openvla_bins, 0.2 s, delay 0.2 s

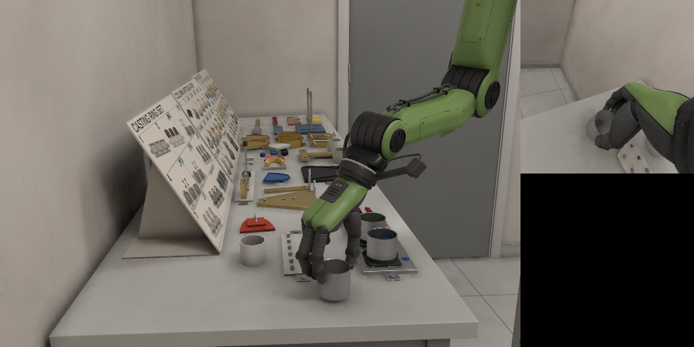R 114 148 737, 5 96 28, -85 19 -49, 47, tips 15 14 125, 24 76 125, 6 76 125, -10 40 63. Base. Camera 406, -4 -96 -28

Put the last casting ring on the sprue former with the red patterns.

134 101 138 123 131 137 84 128 128 128 128 128 128 128 128 128 128 128 127 128 128 128
